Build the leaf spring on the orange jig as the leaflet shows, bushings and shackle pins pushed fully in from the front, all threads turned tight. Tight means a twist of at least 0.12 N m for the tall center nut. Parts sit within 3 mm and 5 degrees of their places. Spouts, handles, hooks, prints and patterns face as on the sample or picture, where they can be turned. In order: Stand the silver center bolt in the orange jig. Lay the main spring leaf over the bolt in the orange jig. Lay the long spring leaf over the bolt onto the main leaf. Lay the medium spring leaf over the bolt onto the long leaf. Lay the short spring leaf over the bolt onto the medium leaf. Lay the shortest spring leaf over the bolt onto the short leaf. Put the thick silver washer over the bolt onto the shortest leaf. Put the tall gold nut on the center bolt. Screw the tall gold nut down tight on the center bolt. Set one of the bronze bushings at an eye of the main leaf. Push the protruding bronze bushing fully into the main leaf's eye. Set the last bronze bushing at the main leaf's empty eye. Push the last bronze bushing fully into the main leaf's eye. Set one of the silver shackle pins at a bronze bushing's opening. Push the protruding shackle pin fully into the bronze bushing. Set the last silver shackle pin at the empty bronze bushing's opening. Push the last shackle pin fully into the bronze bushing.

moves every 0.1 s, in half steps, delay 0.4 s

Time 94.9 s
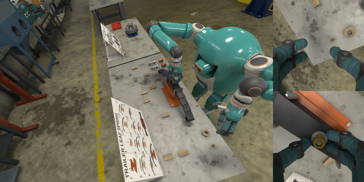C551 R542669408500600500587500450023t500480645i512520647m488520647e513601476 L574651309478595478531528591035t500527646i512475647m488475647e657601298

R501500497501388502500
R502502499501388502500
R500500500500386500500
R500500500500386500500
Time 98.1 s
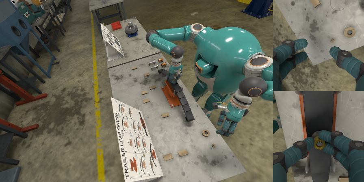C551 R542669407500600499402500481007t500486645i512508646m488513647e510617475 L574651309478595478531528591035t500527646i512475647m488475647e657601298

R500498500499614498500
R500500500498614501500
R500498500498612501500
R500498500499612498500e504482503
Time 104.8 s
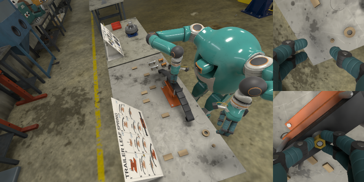C551 R542669408499600500461499408007t500487645i512511646m488511646e509620475 L574651309478595478531528591035t500527646i512475647m488475647e657601298

R499498498500614500500
R499498498500614500500
R499498498498612501500
R500498500498612501500e502482504
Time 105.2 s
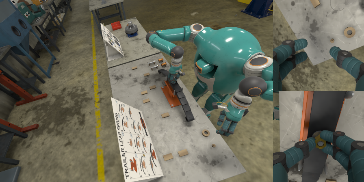C551 R543669408500600500408500460005t500489644i512511646m488511646e509618475 L574651309478595478531528591035t500527646i512475647m488475647e657601298

R500498500499612498500
R499498498499614498500
R500498500500614500500
R500498500498612501500t500515494i500490496m500487495e504480503
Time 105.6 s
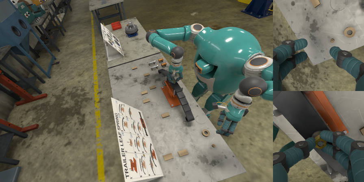C551 R543669407499600500409500541005t500489644i512511646m488511646e510616474 L574651309478595478531528591035t500527646i512475647m488475647e657601298

R500498500498612501500t500514494m500488495
R500498500499612498500
R498498501499612498500t500515493
R500498500500614500500t500517491i500488495m500486494
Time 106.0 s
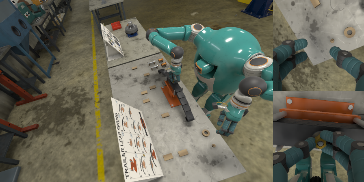C551 R542669407500600500469500595005t500489644i512511646m488511646e510613475 L574651309478595478531528591035t500527646i512475647m488475647e657601298

R500498500500614500500t500515493i500490496m500488495e504480500
R500498500498612501500
R501498502498612501500t500517492i500488495m500486495
R501498502499614498500t500515493i500490496m500488495
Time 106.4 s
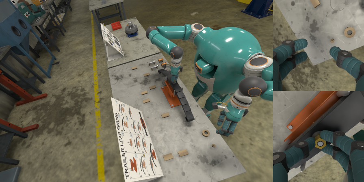C551 R542669407500600500549500587006t500488645i512511646m488511646e510610475 L574651309478595478531528591035t500527646i512475647m488475647e657601298

R500498500499614498500t500517491i500488494m500486494e505478504
R502498499498612501500t500520490i500487494m500485493
R502498499498606501500t500517491i500489495m500487494
R502498499499598498500t500520490i500487494m500485493
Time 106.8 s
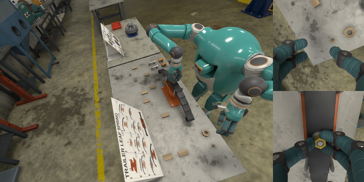C551 R542669407499600500597501522006t500488645i512511646m488511646e511607476 L574651309478595478531528591035t500527646i512475647m488475647e657601298

R502498499499570498500t500522488i500486493m500484492
R501498497500532500500
R501498497
Rm500484493
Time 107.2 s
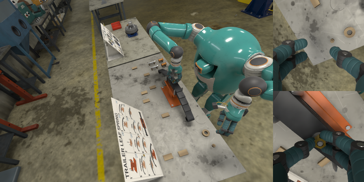C551 R542669408500600500584500446006t500488645i512510646m488511646e512603476 L574651309478595478531528591035t500527646i512475647m488475647e657601298

Rt500521489i500487494m500485493
Rt500510495i500494497m500493497
Rt500499500i500501500m500501500
Rt500498500i500502500m500502500
Rt500498500i500503500m500503500
Rt500497500i500504500m500504500
Rt500495499i500506500m500506500
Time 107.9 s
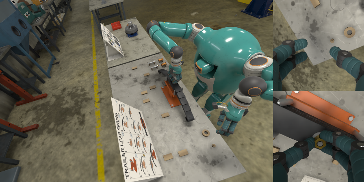C551 R542669408500600500569500428006t500487645i512511646m488511646e512602476 L574651309478595478531528591035t500527646i512475647m488475647e657601298

Rt500495500i500507501
Rt500497500i500505501
hold
hold
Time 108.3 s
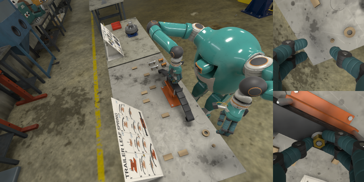C551 R542669408500600500570500428014t500483646i512514646m488514646e513602476 L574651309478595478531528591035t500527646i512475647m488475647e657601298

R500500500500478500500
R500500500500442500500
R500500500500412500500m500501500
R500502500501396502500e497510499
R499500498501390502500
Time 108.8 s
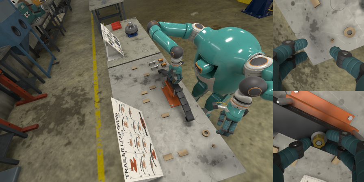C551 R542669408500600500570500428022t500480645i512520647m488519646e513602476 L574651309478595478531528591035t500527646i512475647m488475647e657601298

R499500498501388502500
R501502497502388499500
R502500499502388499500
R502500499501388502500
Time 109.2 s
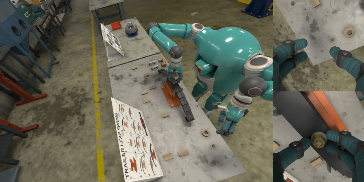C551 R542669407500600500597500478023t500480645i512520647m488519646e512604476 L574651309478595478531528591035t500527646i512475647m488475647e657601298

R502500499501388502500e497510499
R502500499500388500500
R500500500500388500500
R501502502501388502500
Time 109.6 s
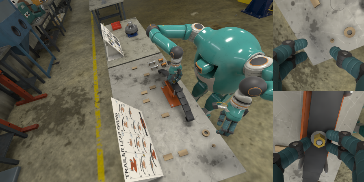C551 R542669407500600500583500556023t500480645i512520647m488519646e511608476 L574651309478595478531528591035t500527646i512475647m488475647e657601298

R503500501501388502500i500499500
R503500501502394499500t500505500i500495500m500496500
R500500500502402499500e499506498
R500500500500432500500i500495500
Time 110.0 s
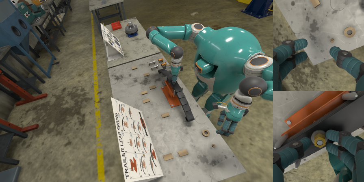C551 R542669407500600500515500599023t500480645i512520647m488519646e510611475 L574651309478595478531528591035t500527646i512475647m488475647e657601298

R500500500500470500500t500505500i500495500m500496500
R501500502500492500500t500505500i500499499m500496500
Rt500505500i500500499m500496500
Rt500501499i500498499m500501500
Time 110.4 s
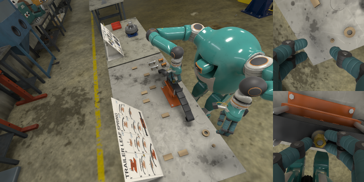C551 R543669407500600500441500581017t500483645i512516647m488517646e510614475 L574651309478595478531528591035t500527646i512475647m488475647e657601298

Rt500509495i500490497m500493497
R500500500500524500500t500515492i500486495m500489495
R500500500500560500500t500516493i500485495m500489496
R499500498500588500500m500492497
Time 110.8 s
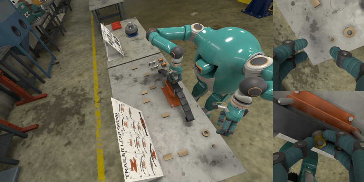C551 R543669407500600500430500572011t500486646i512515647m488514647e510614475 L574651309478595478531528591035t500527646i512475647m488475647e657601298

R500500500497604499500t500517492i500484494m500492497
R498500501497610499500t500519490i500486494m500489495e503482505
R498500501499612498500t500520490i500485494m500488495
R501498502500612500500t500521488i500484493m500487494
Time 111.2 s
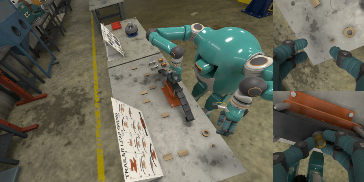C551 R542669407500600500446500584008t500488645i512514647m488511645e510613475 L574651309478595478531528591035t500527646i512475647m488475647e657601298

R501498502500612500500t500521489
R501498502499612498500
R501498502499612498500
R501498502500594500500e504480503
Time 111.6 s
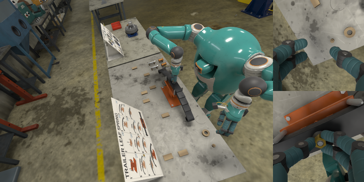C551 R542669407500600500521500598006t500488645i512512646m488511645e510610475 L574651309478595478531528591035t500527646i512475647m488475647e657601298

R500500500500496500500
R502500499
hold
hold
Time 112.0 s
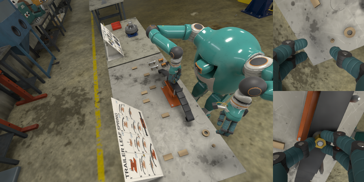C551 R542669407500600500586500551006t500488645i512511646m488511645e511608476 L574651309478595478531528591035t500527646i512475647m488475647e657601298

hold
R501500502500516500500
R501500502500532500500
R502500499500538500500
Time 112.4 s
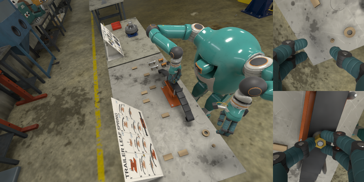C551 R542669407500600500585500553005t500488645i512511646m488510645e511608476 L574651309478595478531528591035t500527646i512475647m488475647e657601298

R502500499500540500500
R502498499498540501500i500486494
R504498498497538499500
R504500498499526498500
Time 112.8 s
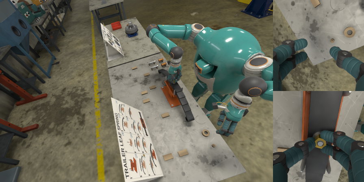C551 R541669407500600500592500540005t500488645i512511646m488511645e511607476 L574651309478595478531528591035t500527646i512475647m488475647e657601298

Ri500488495m500484494
hold
hold
R504498498t500511495i500494498m500491497
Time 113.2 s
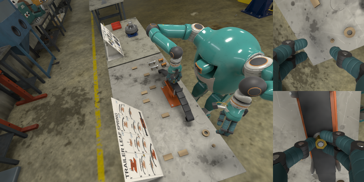C551 R541669408500600500599500515006t500488645i512510646m488513645e511606476 L574651309478595478531528591035t500527646i512475647m488475647e657601298

R502498499500500500500t500499500i500499500m500499500
R500498500t500499500i500501500m500501500
R500498500
R500490500t500500499i500501499m500501499
R500478500t500498499i500503499m500502499
R497472504499504503500t500488500i500514500m500513500
R494476514502512504500t500485500i500517500m500515501
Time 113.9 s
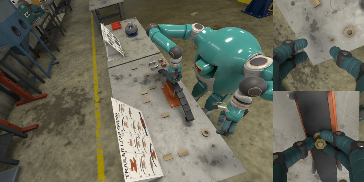C551 R541669408500600501599500513010t500485645i512511646m488514646e511606476 L574651309478595478531528591035t500527646i512475647m488475647e657601298

R486482530504520507500t500489501i500513501m500510501
R478486545505526509500i500506501
R470492560507532510500
R464498570508534512500
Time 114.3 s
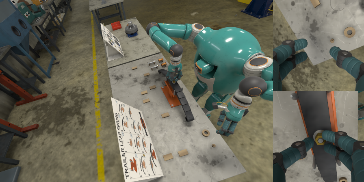C551 R541666408499600500599501512018t500482645i512515646m488518645e512604477 L574651309478595478531528591035t500527646i512475647m488475647e657601298

R457504578508534512500
R451508584506534512500
R448514587508534512500
R445518586508534512500
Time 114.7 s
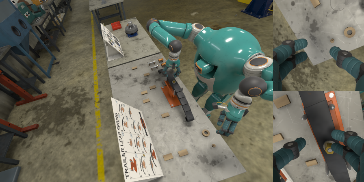C551 R536663417494600504600507493040t500471646i512528647m488528646e513601485 L574651309478595478531528591035t500527646i512475647m488475647e657601298

R443522586507532510500e524504573
R443528586508532512500
R441530582506534512500
R442532579506534512500
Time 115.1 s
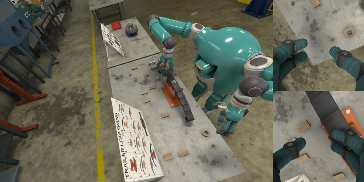C551 R526664435487598512594516469040t500471646i512528647m488528646e515601500 L574651309478595478531528591035t500527646i512475647m488475647e657601298

R443532577508534512500
R444534574508534512500
R444532571506534512500
R445530569507532514500
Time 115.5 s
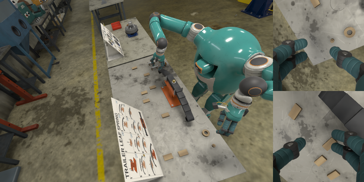C551 R513670453483596520582525448040t500471646i512528647m488528646e520603515 L574651309478595478531528591035t500527646i512475647m488475647e657601298

R447528568509532513500e510506520
R448526565508532512500e507504510
R452522560505530511500
R457518556505524509500
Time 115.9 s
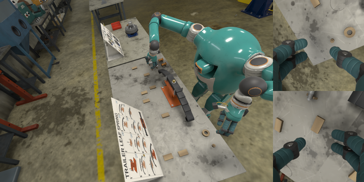C551 R501677469481594530564534431040t500471646i512528647m488528646e524607524 L574651309478595478531528591035t500527646i512475647m488475647e657601298

R469518545503514505500
R479510529502506504500
hold
R497500504
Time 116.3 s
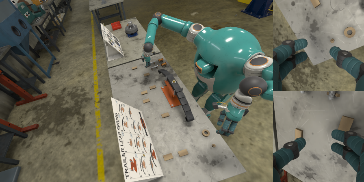C551 R489682482481590539542543420040t500471646i512528647m488528646e526608527 L574651309478595478531529591035t500527646i512475647m488475647e657601298

hold
hold
hold
B494504497
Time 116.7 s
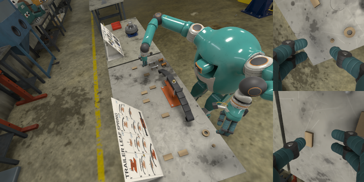C551 R484685489482589541536545418040t500471646i512528647m488528646e527610529 L574651309478595478531528591035t500527646i512475647m488475647e657601298

B483511491
B470520485
B461527481
B454531477
B451533475
